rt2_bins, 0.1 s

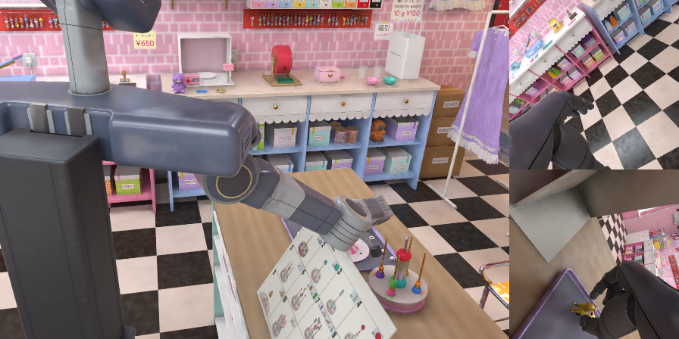R 492 -397 48, 43 20 -88, -43 90 0, 14, tips 15 26 125, 15 67 126, 6 43 74, -10 40 66, -21 39 59. L 410 369 289, 0 0 -100, -92 -39 1, 96, tips 15 12 123, 21 -106 124, 4 -106 125, -13 -107 122, -28 -104 102. Base. Camera -608 -390 858, 88 16 -44, 19 -98 3

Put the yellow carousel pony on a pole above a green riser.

0 128 128 128 128 128 128 240 128 129 128 128 128 128 128 128 128 128 128 128 128 128 128 128 128 128 128 128 128 0 128 128 128 128 128 128 128 128 128 128 128 128 128 128 128 128 128 128
